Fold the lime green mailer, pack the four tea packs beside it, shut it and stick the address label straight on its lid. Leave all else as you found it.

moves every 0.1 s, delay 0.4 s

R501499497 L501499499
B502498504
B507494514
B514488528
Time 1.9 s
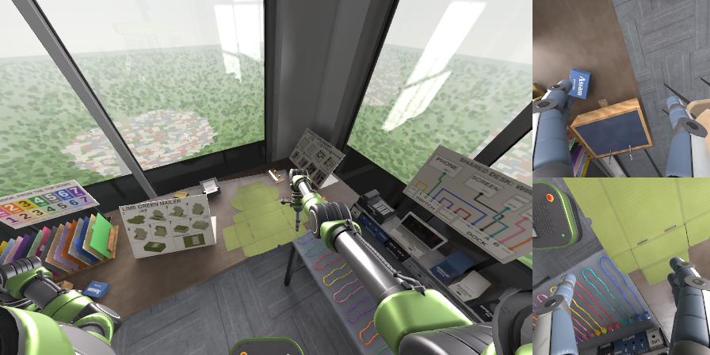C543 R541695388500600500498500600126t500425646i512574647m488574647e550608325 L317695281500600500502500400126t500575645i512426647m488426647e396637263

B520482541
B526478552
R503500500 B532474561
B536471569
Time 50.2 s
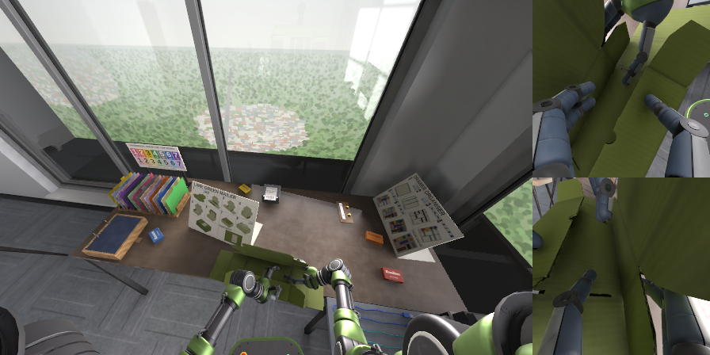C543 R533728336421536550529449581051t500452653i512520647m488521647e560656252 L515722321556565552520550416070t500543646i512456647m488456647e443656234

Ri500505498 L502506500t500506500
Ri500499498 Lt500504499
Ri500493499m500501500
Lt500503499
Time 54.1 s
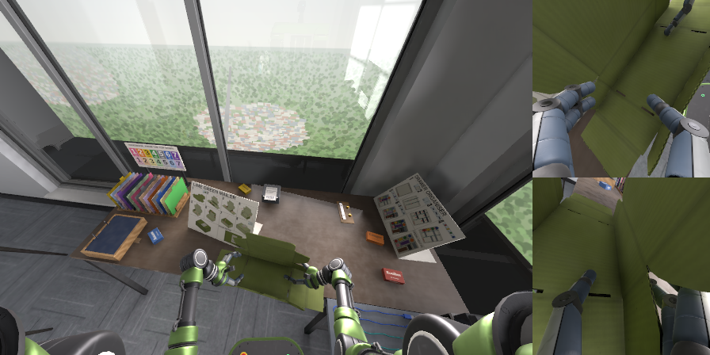C543 R533728335420535549529451582059t500454653i512541646m488520646e560656252 L471710331555567550527542414072t500545646i512456647m488456647e449656234

L523520507482487503500
L524521508481487503500
L524521508481487503500
L523521508481487503500
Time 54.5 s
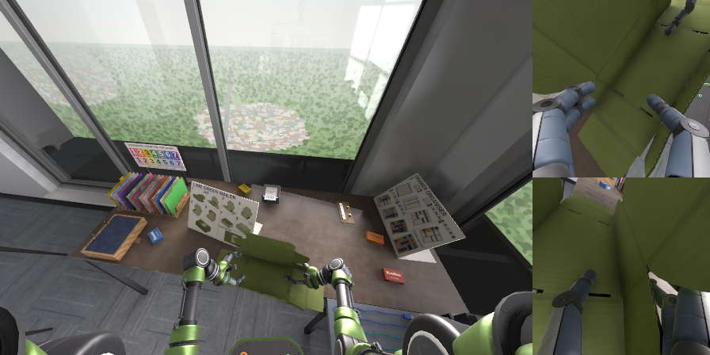C543 R533728335420535549529451582059t500454653i512541646m488520646e560656252 L474713331551571548532537412072t500545646i512456647m488456647e448656236

L523521507482487502500
L518522506486489502500
L513523504490492501500
L507525502494496501500
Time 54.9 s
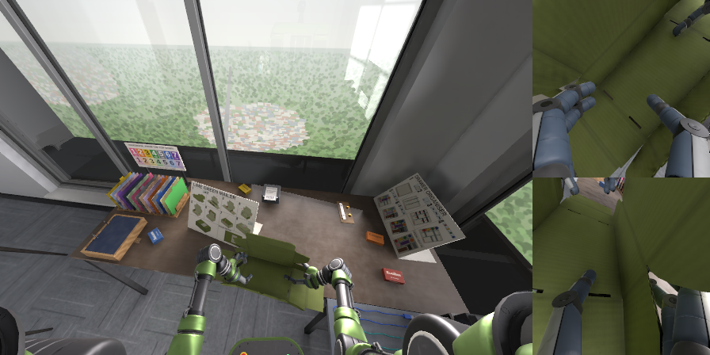C543 R533728335420535549529451582059t500454653i512541646m488520646e560656252 L482720334541583538545518412072t500545646i512456647m488456647e447656244

R500507500502502498500 L503525501
R500506501499503499500 L501523501
R501504502495505501500 L500520500
R501501504490507503500 L500513500
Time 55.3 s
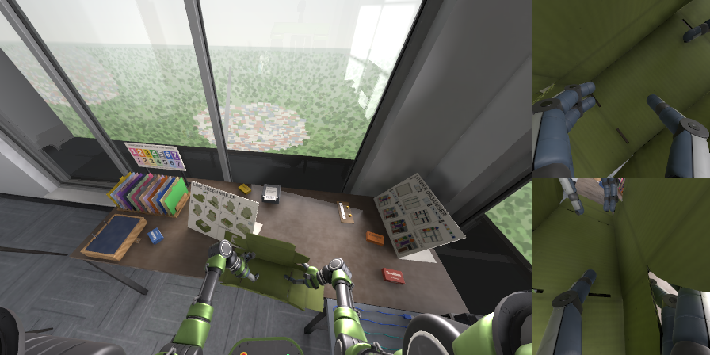C543 R533728335420535549529451582059t500454653i512541646m488519646e560656252 L486727335536588531553507416072t500545646i512456647m488456647e448656250

R501499504488508504500m500503501 L500509499
R500497502489507504500m500507502 L499509495
R500497498492505503500m500511503 L499508490
R499498494m500509502 L498508485m500499501
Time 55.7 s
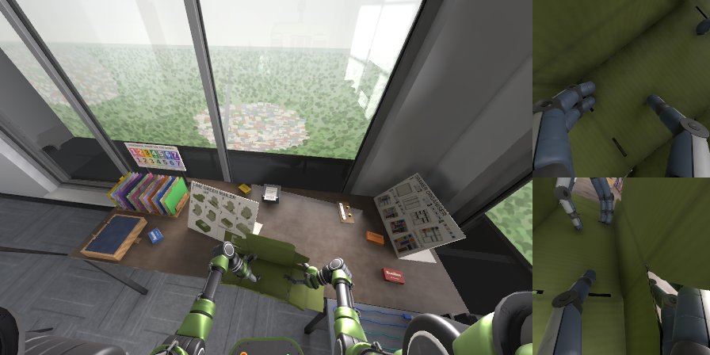C543 R533729335421536549531455584060t500453653i512541646m488518645e560656253 L487733335536588529554506416072t500545645i512456647m488456646e448656253

R498499489m500504501 L497508481
R498500485m500497500 L496508478t500503501
R497499483m500491498 L496508478
R497499486 L497509484t500506501m500503501
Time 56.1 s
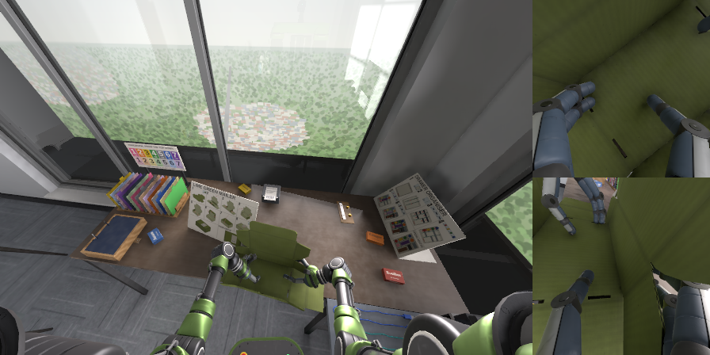C543 R533728336423539550539466586066t500450653i512541646m488526648e560656252 L487733334537588529554506416071t500544645i512456647m488455646e448656251

R498500490 L498509491t500508501m500504501
L499509496t500509501m500505501
Ri500499501
Lt500510500m500505500
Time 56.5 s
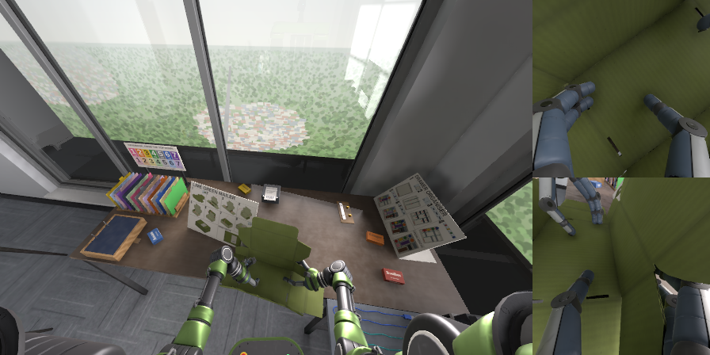C543 R532728331423539551540467586064t500450653i512541646m488523647e559656248 L486733329537588530554506416069t500541645i512456647m488453647e448656246

Lm500505500
Ri500500499 L500509495t500510500
hold
R499501497502501499500 Lt500510500
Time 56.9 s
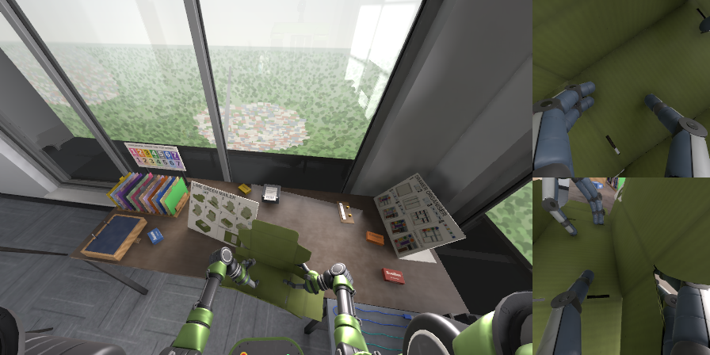C543 R532728330423539551540467586064t500450653i512540646m488523647e558656247 L486733330537588530554506416070t500542646i512456647m488454647e448656246

R498503494506501496500 Lm500504500
R498506493510501493500 Lt500511500
R499509494512498491500
R499509496510497493500 L501505494
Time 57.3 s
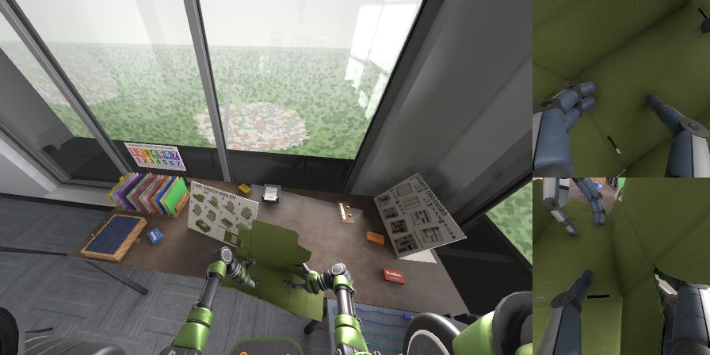C543 R533728330423539551540467585064t500450653i512540645m488523647e558656246 L486733330537588530554506416071t500544645i512456647m488455647e448656246

Rt500498500 L501499494
R502509500504499496500t500497500 L493492498501501498500t500510501
L480483508504503492500t500506500
L466480517507503487500t500497500m500500501
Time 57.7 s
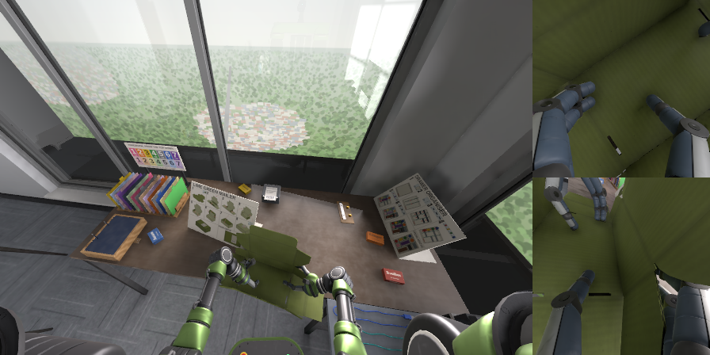C543 R532729329425538554536456582062t500453653i512540645m488524647e557656243 L486733330537588530554506416072t500545645i512456647m488456646e448656247

L455484522508501484500t500492500m500498500
L449491525507499484500t500492500m500497500
L448495528506497484500
L451499532505497484500
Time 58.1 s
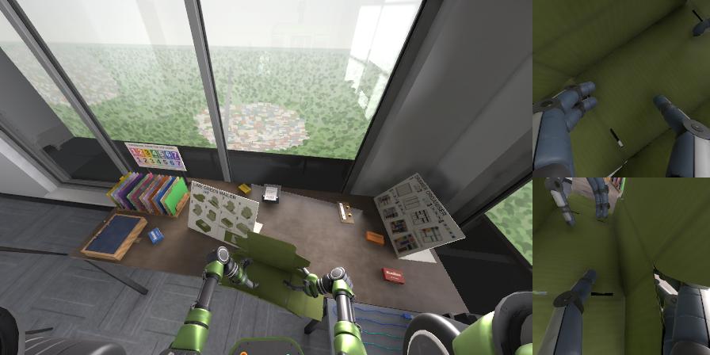C543 R532729329424537554536455582060t500455654i512540645m488524647e558656243 L481729331543585531552505415079t500554646i512456647m488459647e448656247

R502508502 L456502537504498485500
L467505539504499487500
L483509539503500490500
L495513532503500493500
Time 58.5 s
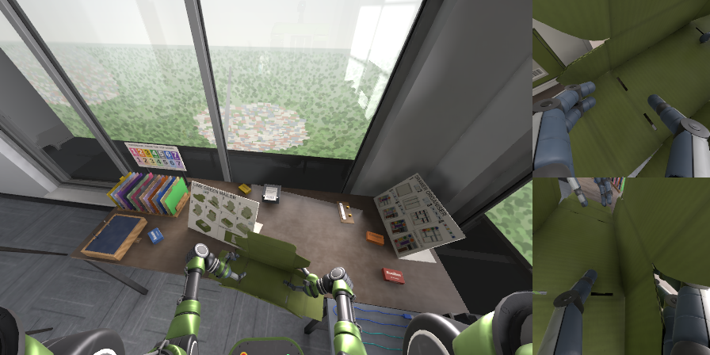C543 R532729329424537553536455582060t500455654i512540645m488524647e558656243 L465727340557573538554501416073t500546646i512456647m488456647e444655256

L502516520
L502514508
L501510501
L500506496
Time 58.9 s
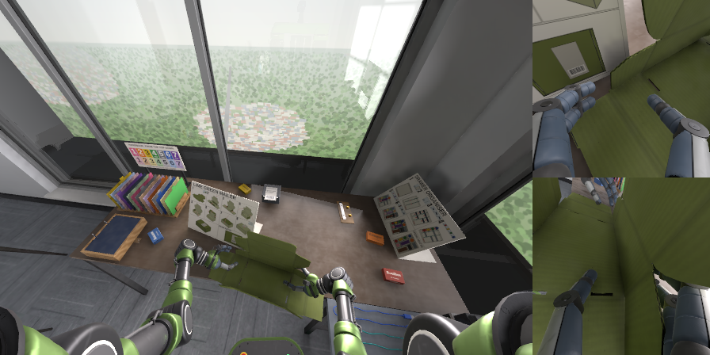C543 R532729328424537553536455582060t500455654i512540645m488524647e558656243 L458730353567562541555497416073t500546646i512456647m488456647e436650274

L498503492
L496502488
L494502485
L493501484m500501500
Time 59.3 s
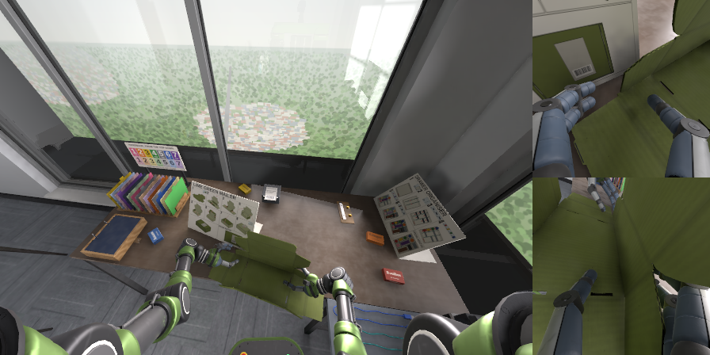C543 R532729328424537553536455582060t500455654i512540645m488524647e558656243 L458732354567561542555497416073t500546646i512456647m488456647e434647280

L493501483
L495502485m500502500
Lm500503500
hold
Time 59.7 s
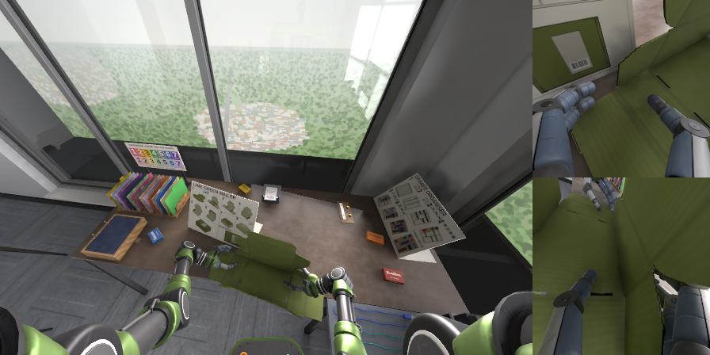C543 R532729329424537553536455582060t500455654i512540645m488524647e558656243 L456733350567561542555498416074t500546646i512456647m488454647e435649276

Lm500504500
Lm500505500
L500502497498499500500
hold
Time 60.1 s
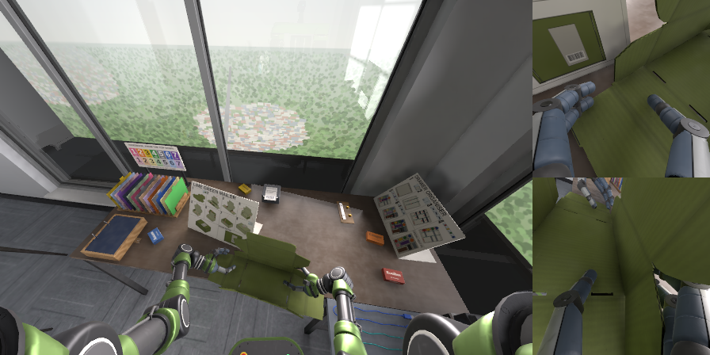C543 R532729329424537553535455582060t500455654i512540645m488524647e558656243 L454733347567561542554498416074t500546646i512456647m488453647e435651273

Lm500506500
L500501498
L501498501498498500500m500507500
L503495505498496500500
L507495512
L509497517m500505499
L508503516500499500500m500501500
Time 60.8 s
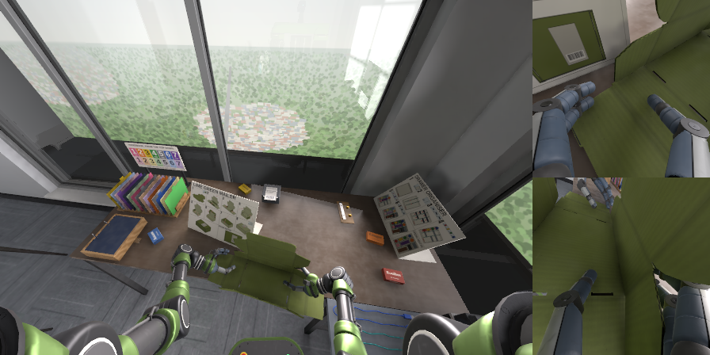C543 R532729328424537553535455582060t500455654i512540645m488524647e558656243 L454732347567561542555498416073t500546646i512456647m488454647e435651272

L505508510m500497500
L502509503m500496500
L500508499
L499507493m500496501
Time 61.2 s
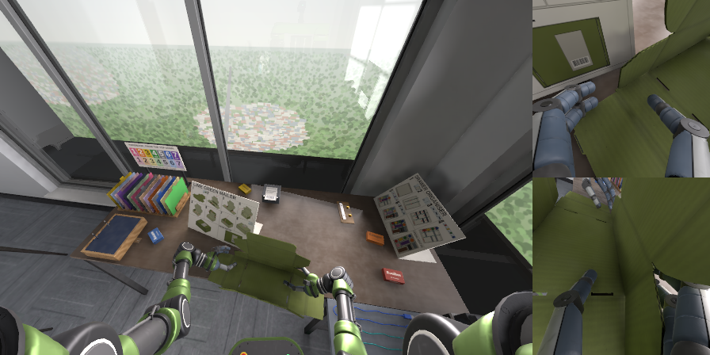C543 R532729329424538553535455582060t500455654i512540645m488524647e558656244 L456732351565562543557497418071t500546646i512456647m488460646e435650275

L497507489m500495501
L495507486m500495501
L494507484m500496501
L494506483
